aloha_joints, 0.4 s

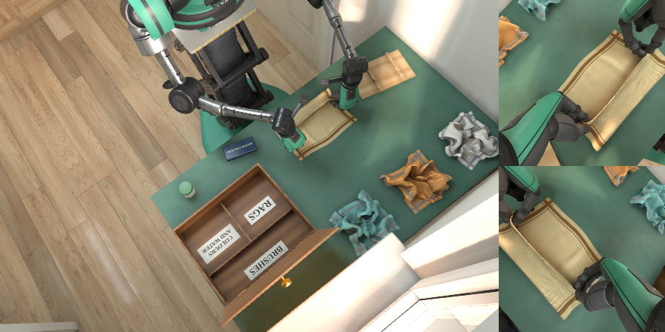R joints 34 8 -40 76 32 -90 24, 441 -20 830, -56 0 -83, 80 26 -54, 0, tips 16 42 123, 24 55 125, 6 53 124, -10 43 56, -22 42 51. L joints 28 28 -29 84 43 -91 11, 435 192 830, -57 1 -82, -79 26 56, 0, tips 15 -40 125, 25 -49 125, 5 -50 127, -10 -43 56, -22 -42 51. Torso joints 345. Base. Camera 946 -360 2203, -34 11 -93, 59 80 -12
[0.482, 0.484, -0.514, 1.474, 0.751, -1.585, 0.193, 0.00, 0.015, -0.040, 0.125, 0.025, -0.049, 0.125, 0.005, -0.050, 0.127, -0.010, -0.043, 0.056, -0.022, -0.042, 0.051, 0.600, 0.137, -0.693, 1.323, 0.552, -1.574, 0.413, 0.00, 0.016, 0.042, 0.123, 0.024, 0.055, 0.125, 0.006, 0.053, 0.124, -0.010, 0.043, 0.056, -0.022, 0.042, 0.051, 0.345, 0.000, 0.000, 0.000]

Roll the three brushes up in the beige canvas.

[0.496, 0.474, -0.518, 1.441, 0.747, -1.573, 0.180, 0.01, 0.016, -0.040, 0.123, 0.024, -0.054, 0.125, 0.007, -0.054, 0.125, -0.010, -0.042, 0.060, -0.021, -0.041, 0.054, 0.615, 0.126, -0.692, 1.284, 0.552, -1.558, 0.400, 0.00, 0.016, 0.039, 0.124, 0.024, 0.057, 0.125, 0.006, 0.057, 0.125, -0.010, 0.042, 0.059, -0.021, 0.040, 0.056, 0.345, 0.000, 0.000, 0.000]
